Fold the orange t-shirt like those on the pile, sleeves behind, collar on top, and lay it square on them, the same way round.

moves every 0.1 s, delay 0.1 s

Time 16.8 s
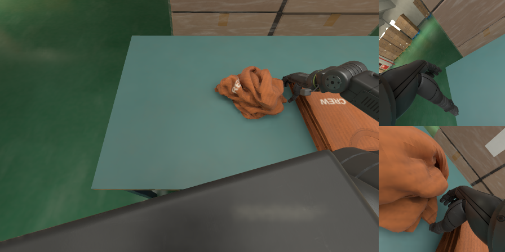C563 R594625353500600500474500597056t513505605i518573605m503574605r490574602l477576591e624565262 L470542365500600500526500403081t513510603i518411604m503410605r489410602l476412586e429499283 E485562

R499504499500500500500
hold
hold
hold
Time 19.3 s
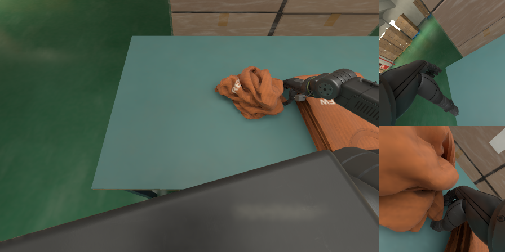C563 R594630354500600500474500597043t513514604i518568605m503570605r490572602l477573591e624565264 L470542365500600500526500403081t513510603i518411604m503410605r489410602l476412586e429499283 E485562

Rt500505500m500494500r500489500l500489500
R499501498t499491502i500501501r500488500l500488500
Rt499491502i500501501r500490500l500490500
Ri500501501m500498501
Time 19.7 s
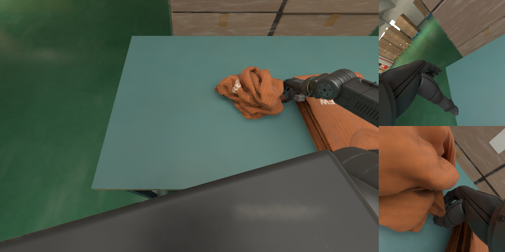C563 R593631354500600501474499597029t513521604i517562605m503564605r490561602l476562592e624565264 L470542365500600500526500403081t513510603i518411604m503410605r489410602l476412586e429499283 E485562

R500501499t500497500r500497500
Rm500499500r500499500
Rt500497500i500502500m500501500r500503500l500503500
Rt500495501i500505500m500504500r500508500l501507500
Rt500494500i500506500m500506500r500510500l501508500
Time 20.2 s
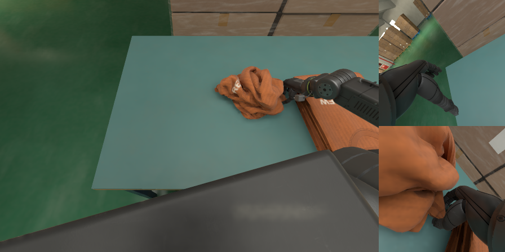C563 R594631354500600501474499597033t513516604i517562605m504562605r490559602l476561592e624565264 L470542366500600500526500403081t513510603i518411604m503410605r489410602l476412586e429499283 E485562

Rt500494500i500506500r500508500l501507500
Rt500494500i500505500m500504500l500505500
Rt500495500
Rm500503500
